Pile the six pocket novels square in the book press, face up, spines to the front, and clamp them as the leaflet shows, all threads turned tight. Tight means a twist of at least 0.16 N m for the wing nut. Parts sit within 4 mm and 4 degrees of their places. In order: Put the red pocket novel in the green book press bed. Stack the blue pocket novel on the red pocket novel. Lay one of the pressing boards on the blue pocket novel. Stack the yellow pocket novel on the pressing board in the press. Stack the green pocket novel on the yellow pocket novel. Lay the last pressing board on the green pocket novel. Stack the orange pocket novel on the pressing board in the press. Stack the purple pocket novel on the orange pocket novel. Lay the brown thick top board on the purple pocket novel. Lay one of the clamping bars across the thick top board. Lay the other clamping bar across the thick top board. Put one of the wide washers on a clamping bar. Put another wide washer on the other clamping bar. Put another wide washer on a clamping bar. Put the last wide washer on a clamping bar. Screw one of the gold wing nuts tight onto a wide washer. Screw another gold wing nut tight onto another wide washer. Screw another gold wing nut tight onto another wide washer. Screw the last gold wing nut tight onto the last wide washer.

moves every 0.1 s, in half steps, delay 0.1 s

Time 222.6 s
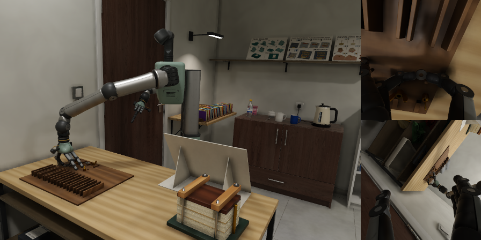C512 R414595738478556420541431441126t500424645i523574647m500574647r477574647e496538827 L340643594500600500406500535017t500519628i523400631m500484630r477400632e406535603

L503482499i500506505r500506505
L503460499t500496498i500506505m500505498r500506505
L504442497i500507505m500506498r500507505
L504434497
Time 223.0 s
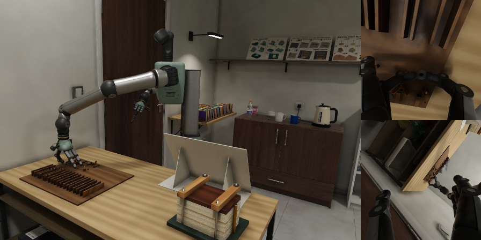C512 R414595737478556420541431441126t500424645i523574647m500574647r477574647e496538827 L340638594500600500406500535016t500518629i523406637m500485630r477406637e406531599

L504438500
L504462502i500504502r500504502
L503486499i500504502r500504502
Li500505503r500505503
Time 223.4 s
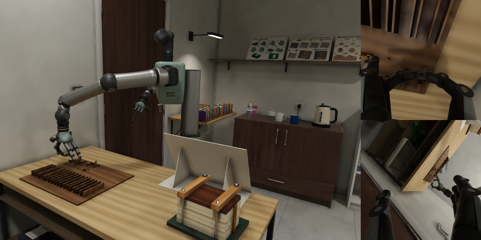C512 R414595737478556420541431441126t500424645i523574647m500574647r477574647e496538827 L340628594500600500406500535016t500518629i523413641m500485631r477412640e408522593

Li500505503r500505503
hold
B495505503
B487513507
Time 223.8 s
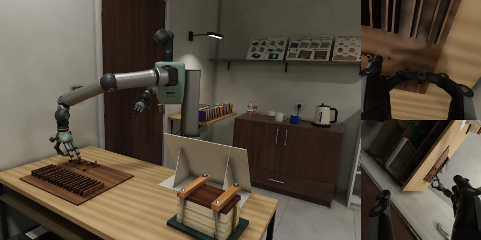C512 R414595737478556420541431441126t500424645i523574647m500574647r477574647e496538827 L340627594500600500406500535016t500518629i523418644m500485631r477417643e407522594

B478522512
L511496492502500501500 B470530516
B462537520
B457541523
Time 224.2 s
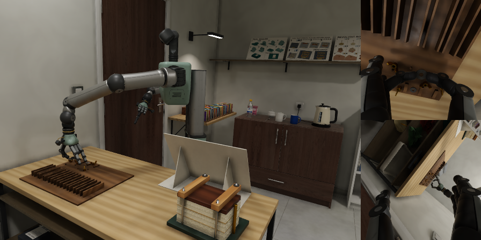C512 R425595726482556419543431442126t500424645i523574647m500574647r477574647e502538820 L356627579500600500405500531016t500518629i523418644m500485631r477418644e421522583

B455543525
B455544525
B457542524
B460538522
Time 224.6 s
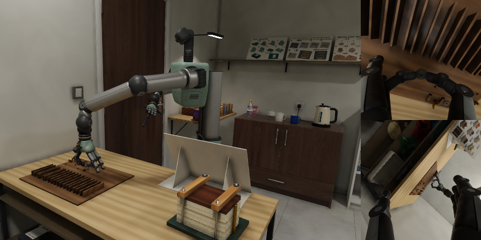C512 R445595705487556418547431446126t500424645i523574647m500574647r477574647e515538805 L388627554500600500403500524016t500518629i523418644m500485631r477418644e451522564

B467532519
B474526515
B482518510
B491509505
